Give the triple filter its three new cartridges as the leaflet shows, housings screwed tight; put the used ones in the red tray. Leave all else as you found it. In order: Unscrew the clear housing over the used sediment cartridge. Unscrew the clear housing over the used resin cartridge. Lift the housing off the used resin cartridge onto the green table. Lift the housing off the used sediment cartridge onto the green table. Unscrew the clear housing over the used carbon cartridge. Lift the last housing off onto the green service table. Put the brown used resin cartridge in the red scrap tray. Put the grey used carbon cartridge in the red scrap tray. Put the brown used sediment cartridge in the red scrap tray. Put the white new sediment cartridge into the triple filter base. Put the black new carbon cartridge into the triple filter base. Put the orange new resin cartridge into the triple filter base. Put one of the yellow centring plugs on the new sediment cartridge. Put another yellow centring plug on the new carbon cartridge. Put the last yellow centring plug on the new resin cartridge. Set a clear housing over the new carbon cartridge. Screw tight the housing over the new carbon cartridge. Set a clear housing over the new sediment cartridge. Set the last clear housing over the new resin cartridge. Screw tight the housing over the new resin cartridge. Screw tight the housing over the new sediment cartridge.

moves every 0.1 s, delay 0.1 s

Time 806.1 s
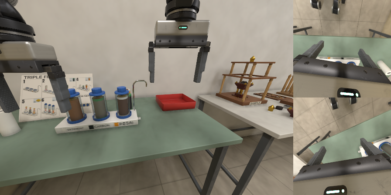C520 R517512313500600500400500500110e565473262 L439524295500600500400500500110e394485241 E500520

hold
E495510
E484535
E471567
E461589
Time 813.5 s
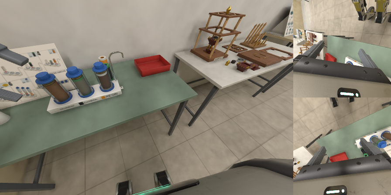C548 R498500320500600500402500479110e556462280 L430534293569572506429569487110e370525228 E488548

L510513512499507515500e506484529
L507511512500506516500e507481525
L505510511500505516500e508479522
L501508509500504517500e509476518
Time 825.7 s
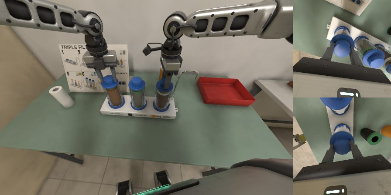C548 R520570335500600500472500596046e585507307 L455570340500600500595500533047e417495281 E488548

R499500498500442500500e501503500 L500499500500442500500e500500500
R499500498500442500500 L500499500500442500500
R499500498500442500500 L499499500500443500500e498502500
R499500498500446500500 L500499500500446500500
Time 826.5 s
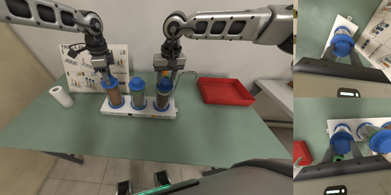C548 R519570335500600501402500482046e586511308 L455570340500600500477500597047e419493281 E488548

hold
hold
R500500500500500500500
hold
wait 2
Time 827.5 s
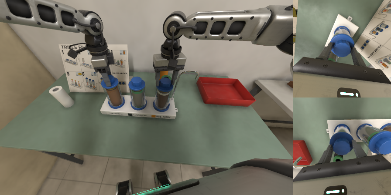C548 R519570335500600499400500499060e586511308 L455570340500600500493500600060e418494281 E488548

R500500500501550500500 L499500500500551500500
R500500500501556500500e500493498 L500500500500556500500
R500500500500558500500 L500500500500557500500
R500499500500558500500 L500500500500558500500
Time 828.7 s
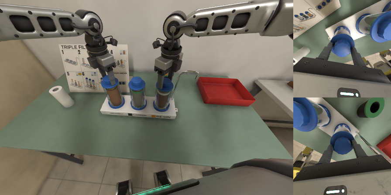C548 R519570335500600500584500554060e585504306 L455570340500600500558500419060e411506283 E488548

R500500500500558500500e497491498 L500501500500558500500e498505501
R500500500500558500500 L500500500500558500500
R500500500500558500500 L500500500500558500500
R500500500500558500500 L500500500500558500500
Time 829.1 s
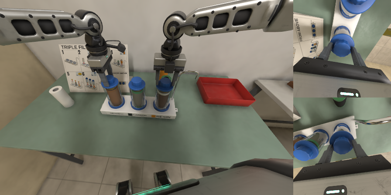C548 R519570335500600500595500470060e584501306 L455570340500600500474500403060e410509283 E488548

R500500500500558500500e495490498 L500500500500558500500
R500500500500557500500 L500500500500557500500
R500499500500553500500 L500500500500553500500
R500500500500547500500 L500500500500546500500e501500501
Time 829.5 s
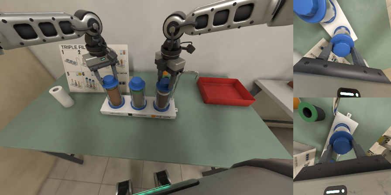C548 R519570335500600500540500408060e582497304 L455570340500600501410501456060e409511283 E488548

R500500500500532500500 L500500500500532500500
R500500500500517500500 L500500500500517500500
R500500500500507500500 L500500500500507500500
hold
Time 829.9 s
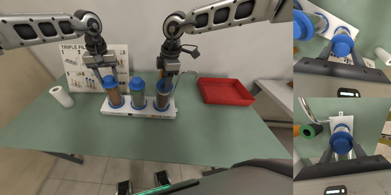C548 R519570335500600500508500400060e582495304 L455570340500600500401501487060e409511283 E488548

hold
R500500500500495500460 L500500500500495500460
R500500500500488500460 L500500500500489500460
R500500500500474500460 L500500500500474500460
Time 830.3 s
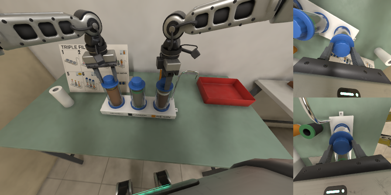C548 R519570335500600501516501401046e582496304 L455570340501600500402501479047e409511283 E488548

R500500499499459500490e502504501 L499500500500459501490
R500500499499449500490 L499500500499449501490
R500500499499444500490 L499500500499444500490
R500500499500443500500 L499500500500442501500
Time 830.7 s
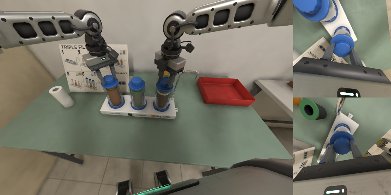C548 R519570335500600500578501437046e583499305 L455570340501600500441501419046e409510283 E488548

R500500499500442499500 L499500500499442501500
R500500499500442499500e501506502 L499500500499442500500e504491500
R500500499500442499500 L499500500499442500500
R500500499500442499500 L499500500499442500500
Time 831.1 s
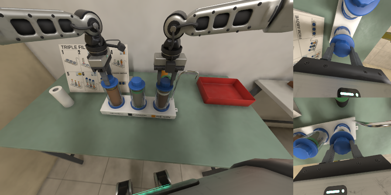C548 R519570335499600500598501519046e585503306 L455570340500600501525501403046e410506283 E488548

R500500499500442499500 L499500499499442500500
R499500499500442499500e499504502 L499500499499442500500
R499500499500442499500 L499500499499442500500
R499500499500442499500 L499500499499442500500
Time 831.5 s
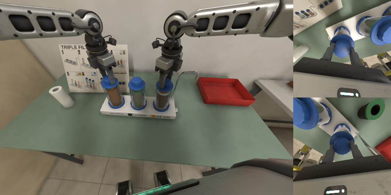C548 R519570335499600500548500588046e585506306 L455570340500600501590501457046e412504283 E488548

R499500499500441499500 L499500499499442499500e505490499
R499500499500441500500 L499500499500442499500
R499500499501442500500e500504501 L500500499500442499500
R499500498501442500500 L500500499500442499500
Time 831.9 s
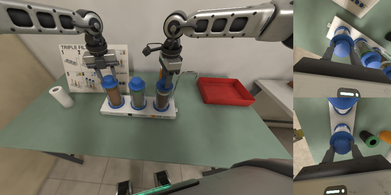C548 R520569335500600499462500593046e586508307 L455569340499600500590501543046e414500282 E488548

R499500498501442500500 L500500499500442499500
R499500498500442500500e501502500 L500500499500442499500
R499500498500442500500 L500500499500443499500
R499500498500446500500 L500500499501446500500
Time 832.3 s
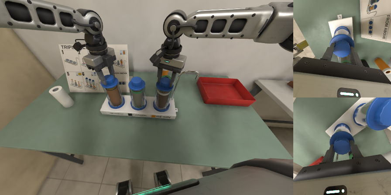C548 R520569335501600500405501530046e586510307 L455569340500600499525501597046e416496281 E488548

R499500498500453501500 L500500499501453500500
R499500498500468501500 L500500500501468500500
R500500498500483500500 L500500500501483500500
R500500498500493500500 L500500500501493500500
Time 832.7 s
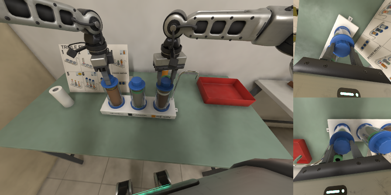C548 R519569335500600500402501480046e586512308 L455569340500600499474501597046e418494281 E488548

hold
hold
R500500500
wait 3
R500500499500504500514 L500500500501505500514
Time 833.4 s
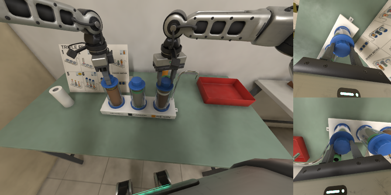C548 R519569335500600500402501478046e586512308 L455569340500600499473501596046e418494281 E488548

R500500498500511500500 L500500500501512500500
R500500498500526501500 L500500500501526500500
R500500499500541501500 L500500500500540500500
R500500500499551500500 L500500500500550500500
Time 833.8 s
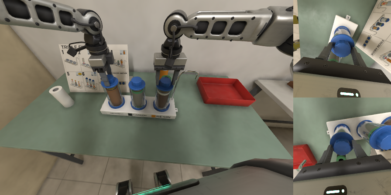C548 R520569335500600500401500516060e587511308 L455569340500600500511500599060e416496281 E488548

R500500501499556500500e498492499 L500500500500555500500
R500500501500557500500 L500500500500558500500
R500500500500558500500 L500500500500558500500
R500500499500558500500 L500500500500558500500
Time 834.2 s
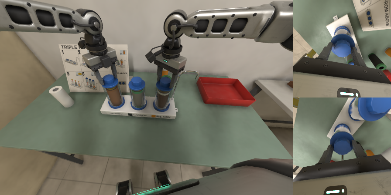C548 R519569335500600500448500585060e586509307 L455569340500600500582500557060e414500282 E488548

R500500500500558500500 L500500500500558500500e497506501
R500500500500558500500 L500500500500558500500
R500500500500558500500e497492499 L500500500500558500500
R500500500500558500500 L500500500500558500500
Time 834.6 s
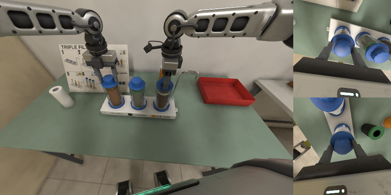C548 R520569335500600500533500594060e586507307 L455569340499600500596500472060e412503283 E488548

R499499500500558500500 L500500500500558499500
R500500500500558500500 L500501500500558500500
R500500500500558500500e497493499 L500501500500558500500
R500500500500558500500 L500500500500558500500
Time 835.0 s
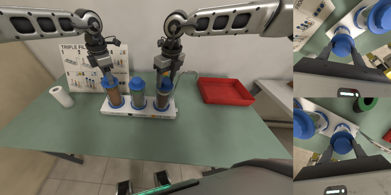C548 R519569335500600500594500535060e585504306 L455569340500600500539500408060e411507283 E488548

R500500500500558500500 L500499500500558500500e499502500
R500500500500558500500 L500500500500558500500
R500500500500558500500e496491498 L500500500500558500500
R500500500500558500500 L500501500500558500500
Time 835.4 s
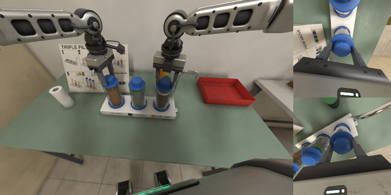C548 R519569335500600500586500449060e584501305 L455569340500600500454500411060e410509283 E488548

R500500500500557500500 L500500500500557500500
R500500500499553500500 L500500500500553500500
R500500500499547500500e496491498 L500500500500547500500
R500500500500532500500 L500500500500532500500
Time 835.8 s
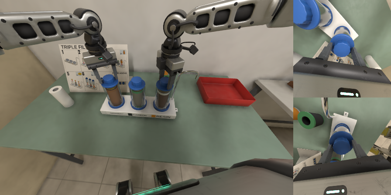C548 R519569335500600500524500403060e583497304 L455569340500600500404500471060e409512283 E488548

R500500500500517500500 L500500500500517500500
R500500500500507500500 L500500500500507500500
hold
hold
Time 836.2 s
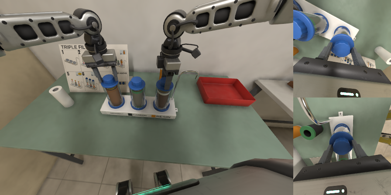C548 R519569335500600500508500400060e583496304 L455569340500600500401500487060e409512283 E488548

R500500500500495500460 L500500500500495500460
R500500500500488500460 L500500500500488500460
R500500498500474500460 L501500500500474500460
R500500499500459500490 L499500500500459501490e503492500
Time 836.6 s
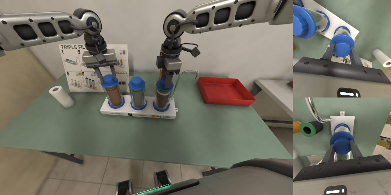C548 R519569335500600500528500404047e583498304 L455569340501600500406501467047e409512283 E488548

R500500499500449500490 L499500500499449501490
R500500499500444500490 L499500500499444501490
R500500499500442500500 L499500500500443501500
R500500499500441500500e502505501 L499500500500442501500
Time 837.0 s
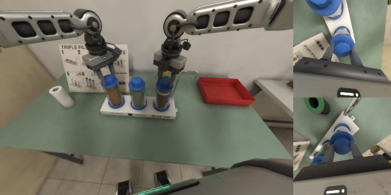C548 R519569335500600500589500455047e584502306 L455569340501600501460501409046e410509283 E488548

R500500499500441500500 L499500500499442501500
R500500499500441500500 L499500500499442501500
R500500499500442500500 L499499500499442500500e504491499
R500500499500442500500 L499499499499442500500
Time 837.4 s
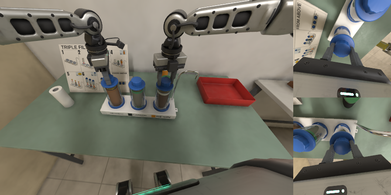C548 R519569335500600500592500540047e585504306 L455569340500600501545501411046e411506283 E488548

R500500499500441500500e501505501 L499499499499442500500
R500500499500441500500 L499499499499442500500
R500500499500442500500 L499499499499442500500
R500500499500442500500 L499499499499442499500
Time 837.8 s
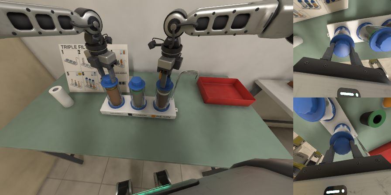C548 R519569335500600500527500596047e586507307 L455569340499600501598501478046e412503282 E488548

R499500499500442500500e501503501 L499499499499442499500
R499500499500442500500 L500499499500441499500
R499500498500442500500 L500499499500441499500
R500500498500442500500 L500499499500442499500e506490498
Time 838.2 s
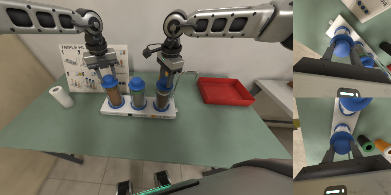C548 R519569335500600500443500582047e586509307 L455569340499600500579501562046e414500282 E488548

R500500498500442500500 L500499499500442499500
R499500498500442500500e502503500 L500499499500443499500
R499500498500446500500 L500499499501447499500
R500500498500453500500 L500499500501453500500
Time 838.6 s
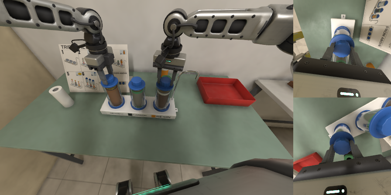C548 R519569335500600500401500510047e586511308 L455569340500600499505501600046e416496281 E488548

R500500498500468500500 L500500500501468500500
R500500498500483500500 L500500500501483500500
R500500498499493500500 L500500500501493500500
hold
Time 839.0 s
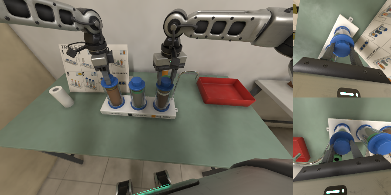C548 R519569335500600501402500478047e586512308 L455569340500600499473501596046e418494281 E488548

hold
R500500500500500500500
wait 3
R500500499500505500513 L500500500501504500514
R500500498499512500500 L500500500501511500500
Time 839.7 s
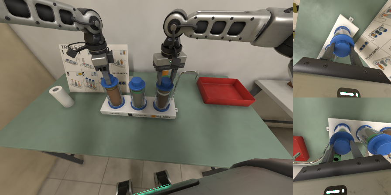C548 R519569335500600501402500478049e586512308 L455569340500600499474501596046e418494281 E488548

R500500499500526500500 L500500500501526500500
R500500500500541500500 L500500500500541500500
R500500500500551500500 L500500500500551500500
R500500500500556500500e499494499 L499500500500556500500
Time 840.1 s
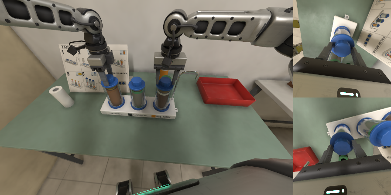C548 R519569335500600500403500526060e586512308 L455569340500600500520500598060e415497282 E488548

R500500500500557500500 L500500500500557500500
R500499500500558500500 L500500500500557500500
R500500500500558500500e499494499 L500500500500558500500
R500500500501558500500 L500500500500558500500
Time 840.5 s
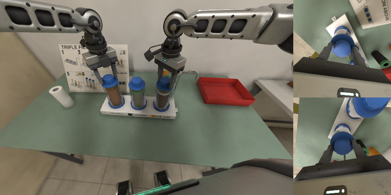C548 R519569335500600500458501591060e586509307 L455569340500600500588500547060e413501282 E488548

R500500500501558500500 L500500500500558500500
R500500500500558500500 L500500500500558500500e497505500
R500500500500558500500 L500500500500558500500
R500500500500558500500e499492498 L500500500500558500500
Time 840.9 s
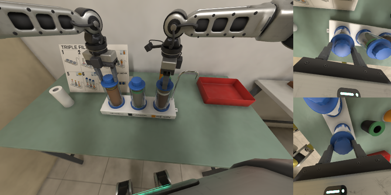C548 R519569335500600500543500590060e586508307 L455569340499600500592500462060e412505283 E488548

R500500500500558500500 L500500500500558500500
R499499500500558500500 L500501500500558500500
R500500500500558500500 L500501500500558500500
R500500500500558500500e498492498 L500500500500558500500e499504501
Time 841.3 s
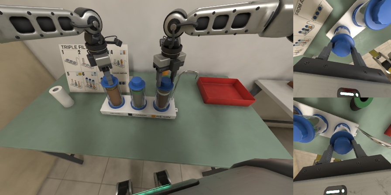C548 R519569335500600500597500524060e585505306 L455569340500600500529500404060e410508283 E488548

R500500500500558500500 L500500500500558500500
R500500500500558500500 L500499500500558500500
R500500500500558500500 L500500500499558500500
R500500500500557500500e497491498 L500500500499557500500
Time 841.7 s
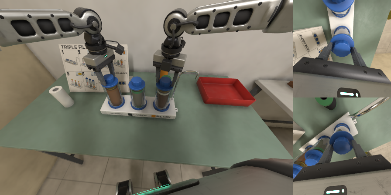C548 R519569335500600500580500440060e584502306 L455568340500600501445500417060e410510283 E488548

R500500500500553500500 L500500500500553500500
R500500500500547500500 L500500500500547500500
R500500500500532500500 L500501500500532500500
R500500500500517500500 L500500500500517500500
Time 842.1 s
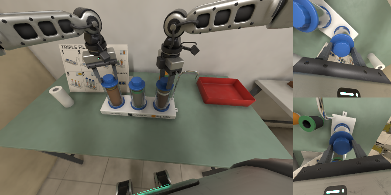C548 R519569335500600500518500402060e584499305 L455569340500600500403500477060e409512284 E488548

R500500500500507500500 L500500500500507500500
hold
hold
hold
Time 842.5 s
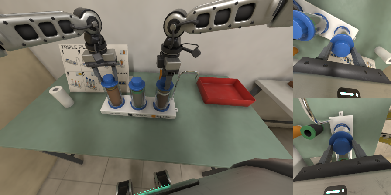C548 R519569335500600500508500400060e583499305 L455569340500600500401500487060e409513284 E488548

R500500500500495500460 L500500500500496500460
R500500500500489500460 L500500500500489500460e501496500
R500500500500475500460 L500500500500474500460
R500500499499460500490 L499499500500460500490
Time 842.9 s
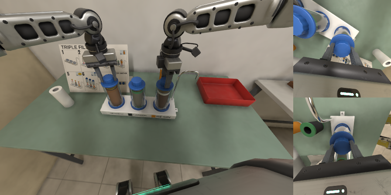C548 R519569335500600501528501404046e584500305 L455569340500600500406500467047e409512284 E488548

R500500499499450499490e500505502 L499499500500450500490
R500500499500445499490 L499499500500445501490
R500500499500442500500 L499499500500443501500
R500500499499442500500 L499499500500442501500e502491498
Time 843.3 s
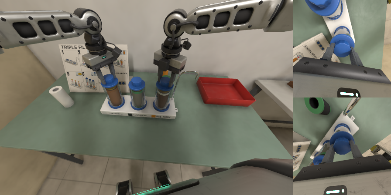C548 R519569335500600501589501454046e585503306 L455569340500600500458500409047e409510283 E488548

R500500499499443499500 L499499500500442500500
R500500499500443499500e501504501 L499499500500443500500
R500500499500442499500 L499499500500443500500
R500500499500442499500 L499499499500442500500
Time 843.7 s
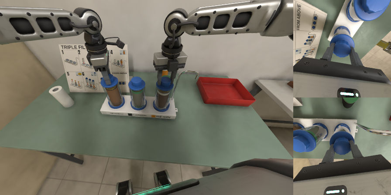C548 R519568335499600500592501538046e586505306 L455569340500600500543500410047e410507283 E488548

R500500499500443499500 L499499499499442500500
R499500499500443499500e500503501 L499499499499443500500e504491499
R499500499500442499500 L499499499499443500500
R499499499500442500500 L499499499499442500500
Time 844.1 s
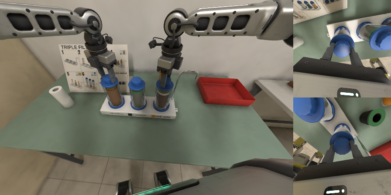C548 R519568335500600500530501595046e586508307 L455568340500600500597500475047e412504282 E488548

R499499499501442500500 L499499499499442500500
R499499499501442500500e502503500 L500499499500443500500
R499500499500443500500 L500499499500443500500
R499500498500443500500 L500499499500442500500e505490498
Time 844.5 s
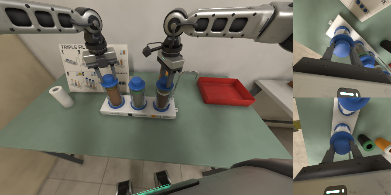C548 R520568335500600500446501584046e586510307 L455568340500600500581500558047e413501282 E488548

R499500498500442501500 L500499499500442500500
R499500498500442501500e501503500 L500499499500443500500
R499500498500442501500 L500499499500443500500
R499499498500443501500 L500499500500443500500
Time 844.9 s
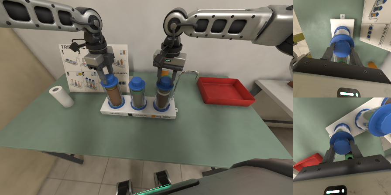C548 R520568335501600500401501512046e586512308 L455568340500600500507500600047e416496281 E488548

R500499498500447501500 L500498500500447500500e508488497
R500498499499454500500 L500497500500454500500
R499496500499469500500 L500496500500469500500
R499496500499483500500 L500496500500484500500
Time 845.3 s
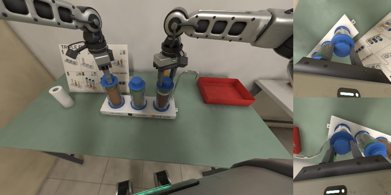C548 R519567335500600500414500448046e586513308 L455568340500600499444501583047e419492281 E488548

R500497500500493500500 L500497500501493500500
R500498500 L500498500
L500499499500500500500
L500499500
